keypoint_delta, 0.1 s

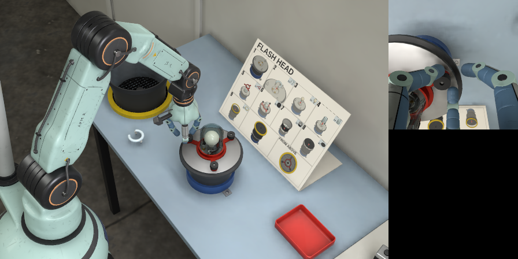R -31 1259 1091, 0 100 -1, -9 1 100, 32, tips 0 -22 147, 20 10 147, -24 13 148. Base. Camera 1408, 0 75 66, 100 0 0

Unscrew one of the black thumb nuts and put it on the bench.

R524500505500500505500500496t500500499i500501500m505498498 B500500500
